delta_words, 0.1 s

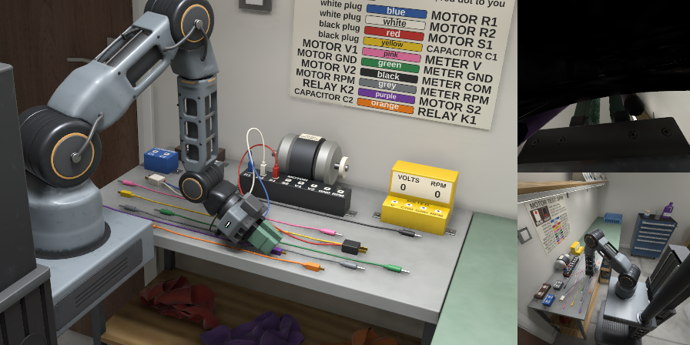R 48 668 1145, 78 53 -35, 42 -1 91, 16. Base. Camera 1492, 1 41 91, 100 -3 0

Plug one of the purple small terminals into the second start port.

R down 3 tipleft 1 close 16 B500500500
